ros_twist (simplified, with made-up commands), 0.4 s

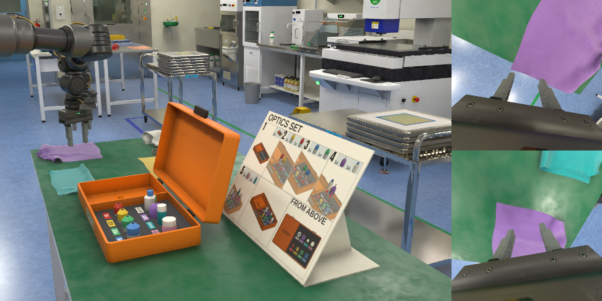R 484 -19 66, 0 1 -100, -100 -5 0, 51. L 603 154 68, -9 -12 -99, -99 13 7, 50. Base. Camera -403 -1617 543, 69 67 -28, 69 -72 0

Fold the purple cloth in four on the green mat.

right_twist: {linear: {x: 0.057, y: -0.059, z: 0.002}, angular: {x: 0.00, y: 0.00, z: -0.65}}
right_gripper: {position: 0.051}
left_twist: {linear: {x: -0.002, y: -0.021, z: -0.003}, angular: {x: 0.18, y: -0.20, z: -0.51}}
left_gripper: {position: 0.050}
cmd_vel: {linear: {x: 0.000, y: 0.000}, angular: {z: 0.000}}
